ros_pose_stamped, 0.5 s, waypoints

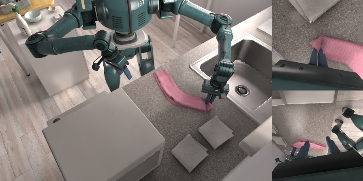R 419 -87 155, 7 35 -94, -82 -52 -25, 56. L 572 297 16, 11 -10 -99, -49 -87 3, 6. Base. Camera 1049 -163 848, -60 12 -79, 22 98 -2
right_pose: {position: {x: 0.4186, y: -0.0870, z: 0.1546}, orientation: {x: -0.870, y: 0.459, z: 0.052, w: 0.172}}
right_gripper: {position: 0.0562}
left_pose: {position: {x: 0.5722, y: 0.2966, z: 0.0160}, orientation: {x: 0.965, y: -0.253, z: 0.063, w: 0.033}}
left_gripper: {position: 0.0057}
base: {forward: 0.0000, left: 0.0000, turn_left: 0.000}

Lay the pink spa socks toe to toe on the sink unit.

right_pose: {position: {x: 0.4193, y: -0.0865, z: 0.1540}, orientation: {x: -0.870, y: 0.459, z: 0.052, w: 0.172}}
left_pose: {position: {x: 0.5664, y: 0.2876, z: 0.0302}, orientation: {x: 0.965, y: -0.255, z: 0.069, w: 0.003}}
left_gripper: {position: 0.0047}
